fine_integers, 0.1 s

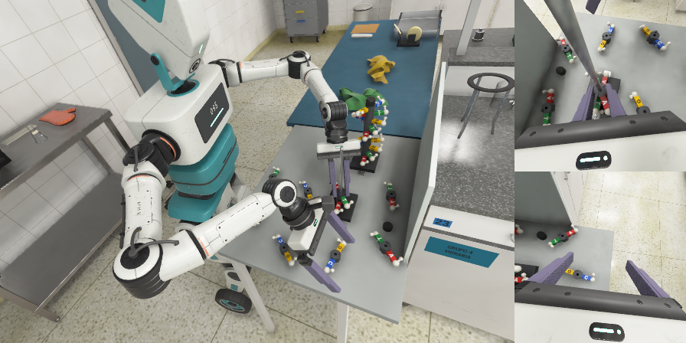R 552 -292 112, 52 -9 -85, -17 -99 0, 128. L 527 -30 72, 12 -52 -84, -97 -23 0, 28. Base. Camera 575 -639 780, -34 65 -68, 94 29 -20
55219,-29246,11196,29661,-2510,8543,12762,52676,-3014,7201,21310,-16944,6221,2768,0,0,0

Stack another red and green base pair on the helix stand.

55199,-29236,11176,29661,-2509,8539,12762,52586,-2983,6604,21321,-16974,6154,1780,-24,2,0
